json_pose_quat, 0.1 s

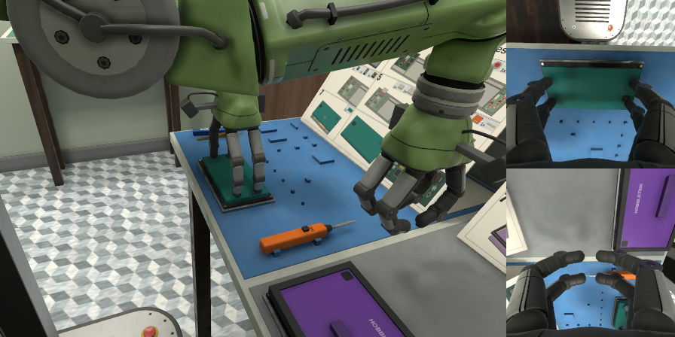R 456 -264 85, 0 0 -100, -100 -1 0, 14, tips 19 -15 131, 18 15 131, -18 14 130, -18 -15 130. L 331 -5 32, 0 0 -100, 0 100 0, 113, tips 18 65 147, 18 -64 147, -18 -64 147, -18 65 147. Base. Camera 147 -485 350, 36 77 -53, 92 -39 6
{"right": {"position": [0.456, -0.264, 0.085], "rotation": [0.000, 0.711, -0.703, 0.001], "gripper": 0.014, "thumb": [0.019, -0.015, 0.131], "index": [0.018, 0.015, 0.131], "middle": [-0.018, 0.014, 0.130], "ring": [-0.018, -0.015, 0.130]}, "left": {"position": [0.331, -0.005, 0.032], "rotation": [0.002, 0.001, 1.000, 0.000], "gripper": 0.113, "thumb": [0.018, 0.065, 0.147], "index": [0.018, -0.064, 0.147], "middle": [-0.018, -0.064, 0.147], "ring": [-0.018, 0.065, 0.147]}, "base": [0.000, 0.000, 0.000]}

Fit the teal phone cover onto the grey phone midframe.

{"left": {"position": [0.330, -0.003, 0.020], "rotation": [-0.001, 0.002, 1.000, 0.003], "index": [0.018, -0.065, 0.147], "middle": [-0.018, -0.065, 0.147], "ring": [-0.018, 0.064, 0.147]}}
